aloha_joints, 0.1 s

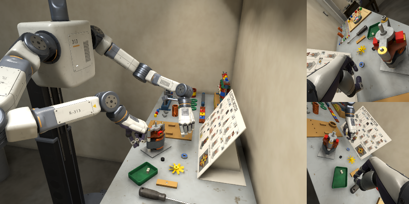R joints 34 64 -57 127 43 -57 32, 441 -202 178, -2 -1 -100, 86 50 -2, 0, tips 13 38 123, 19 48 125, 7 44 68, -10 41 61, -21 40 55. L joints 46 22 -56 67 76 -60 -57, 594 64 79, 8 1 -100, -14 99 0, 7, tips 17 -31 107, 18 -63 108, 6 -43 74, -10 -41 65, -22 -39 59. Torso joints 905. Base. Camera 668 -846 644, -22 89 -39, 97 24 -1
[0.807, 0.380, -0.978, 1.177, 1.319, -1.039, -1.000, 0.07, 0.017, -0.031, 0.107, 0.018, -0.063, 0.108, 0.006, -0.043, 0.074, -0.010, -0.041, 0.065, -0.022, -0.039, 0.059, 0.596, 1.112, -0.990, 2.215, 0.755, -0.992, 0.557, 0.00, 0.013, 0.038, 0.123, 0.019, 0.048, 0.125, 0.007, 0.044, 0.068, -0.010, 0.041, 0.061, -0.021, 0.040, 0.055, 0.905, 0.000, 0.000, 0.000]

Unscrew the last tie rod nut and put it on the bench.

[0.853, 0.425, -0.965, 1.326, 1.340, -1.149, -0.925, 0.08, 0.017, -0.031, 0.107, 0.018, -0.063, 0.108, 0.006, -0.043, 0.074, -0.010, -0.040, 0.066, -0.021, -0.039, 0.059, 0.595, 1.112, -0.990, 2.215, 0.754, -0.992, 0.558, 0.00, 0.014, 0.042, 0.122, 0.019, 0.051, 0.125, 0.007, 0.044, 0.068, -0.010, 0.041, 0.061, -0.021, 0.040, 0.055, 0.905, 0.000, 0.000, 0.000]
